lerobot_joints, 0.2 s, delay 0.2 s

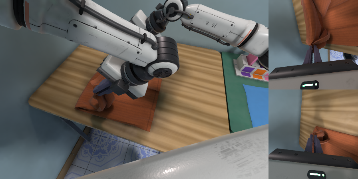R joints 74 42 -72 90 -91 55 -106, 602 -84 967, 36 59 -72, -38 -61 -69, 7. L joints 117 -15 -117 94 100 -98 67, 407 37 968, 36 59 -72, -38 -61 -70, 7. Torso joints 358. Base. Head -14 54. Camera 141 -18 1316, 56 -14 -81, -25 -97 0
{"right_j1.pos": 74.2, "right_j2.pos": 42.1, "right_j3.pos": -72.1, "right_j4.pos": 90.0, "right_j5.pos": -90.6, "right_j6.pos": 54.5, "right_j7.pos": -105.9, "right_grip.pos": 5, "left_j1.pos": 116.8, "left_j2.pos": -15.1, "left_j3.pos": -116.6, "left_j4.pos": 94.3, "left_j5.pos": 99.6, "left_j6.pos": -98.0, "left_j7.pos": 67.4, "left_grip.pos": 5, "t1.pos": 357.5, "forward.pos": 0.0, "left.pos": 0.0, "turn_left.pos": 0.0, "pan.pos": -14.3, "tilt.pos": 54.4}

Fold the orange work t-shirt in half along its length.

{"right_j1.pos": 74.5, "right_j2.pos": 39.5, "right_j3.pos": -72.1, "right_j4.pos": 88.0, "right_j5.pos": -90.2, "right_j6.pos": 55.1, "right_j7.pos": -107.2, "right_grip.pos": 5, "left_j1.pos": 116.9, "left_j2.pos": -13.7, "left_j3.pos": -116.9, "left_j4.pos": 95.6, "left_j5.pos": 99.9, "left_j6.pos": -98.1, "left_j7.pos": 68.5, "left_grip.pos": 5, "t1.pos": 357.5, "forward.pos": 0.0, "left.pos": 0.0, "turn_left.pos": -1.9, "pan.pos": -14.3, "tilt.pos": 54.4}
